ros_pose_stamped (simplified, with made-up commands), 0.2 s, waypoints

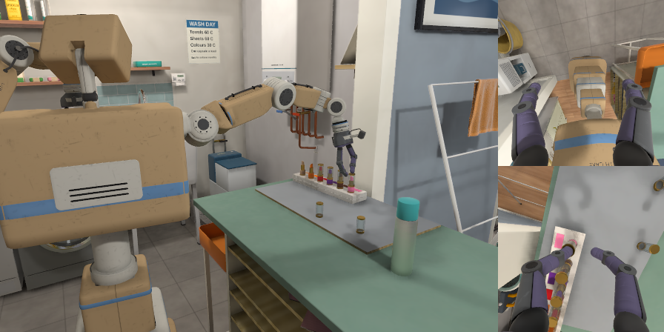R 41 -824 129, -23 -11 -97, -41 91 -1, 28, tips 0 -21 144, 0 23 146. L 404 71 284, 0 0 -100, 0 -100 0, 126, tips 0 75 146, 0 -74 147. Base. Camera -961 -63 501, 90 -34 -27, -36 -93 -2
right_pose: {position: {x: 0.0413, y: -0.8240, z: 0.1287}, orientation: {x: 0.205, y: -0.970, z: 0.032, w: 0.127}}
right_gripper: {position: 0.0278}
right_thumb: {thumb_x: 0.0000, thumb_y: -0.0212, thumb_z: 0.1444}
right_index: {index_x: 0.0000, index_y: 0.0232, index_z: 0.1463}
left_pose: {position: {x: 0.4041, y: 0.0712, z: 0.2845}, orientation: {x: -1.000, y: 0.000, z: 0.001, w: 0.001}}
left_gripper: {position: 0.1261}
left_thumb: {thumb_x: 0.0000, thumb_y: 0.0746, thumb_z: 0.1460}
left_index: {index_x: 0.0000, index_y: -0.0741, index_z: 0.1465}
base: {forward: 0.0000, left: 0.0000, turn_left: 0.000}

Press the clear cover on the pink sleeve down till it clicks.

right_pose: {position: {x: 0.0406, y: -0.8236, z: 0.1147}, orientation: {x: 0.205, y: -0.970, z: 0.026, w: 0.127}}
right_gripper: {position: 0.0307}
right_thumb: {thumb_x: 0.0000, thumb_y: -0.0235, thumb_z: 0.1456}
right_index: {index_x: 0.0000, index_y: 0.0234, index_z: 0.1462}
left_pose: {position: {x: 0.4040, y: 0.0709, z: 0.2844}, orientation: {x: -1.000, y: 0.000, z: 0.001, w: 0.001}}
base: {forward: 0.0001, left: 0.0001, turn_left: 0.000}
